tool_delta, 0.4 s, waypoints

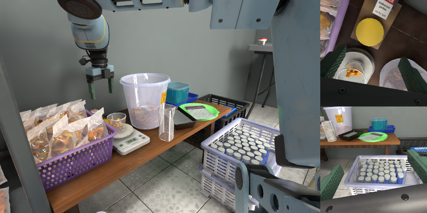R 688 264 552, -77 7 64, 62 -18 77, 110. L -257 242 764, -4 100 4, 54 -1 84, 91. Base. Camera 410, 0 37 93, 100 0 0

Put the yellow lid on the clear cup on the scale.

R500500500 L501492611500493497500 B500500500
